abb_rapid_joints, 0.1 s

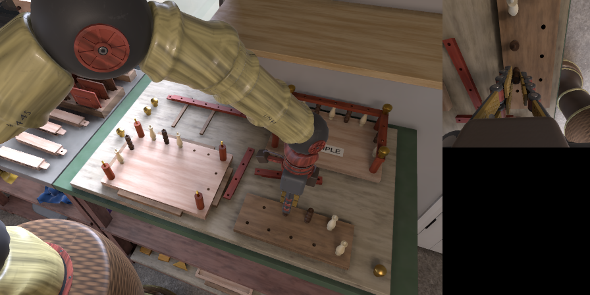R joints 62 26 30 85 0 39 43, 314 -535 900, 0 0 -100, -97 26 0, 14. Torso joints 252. Camera -93 -439 1623, 62 11 -77, 11 -99 -5
MoveAbsJ [62.2,26.3,29.7,84.7,0.4,39.1,42.6], vmax, fine, tool0;
g_MoveTo 14.4;
Set_torso [251.8];

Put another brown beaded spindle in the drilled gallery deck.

MoveAbsJ [62.0,24.3,29.0,85.6,0.4,40.8,42.9], vmax, fine, tool0;
g_MoveTo 7.2;
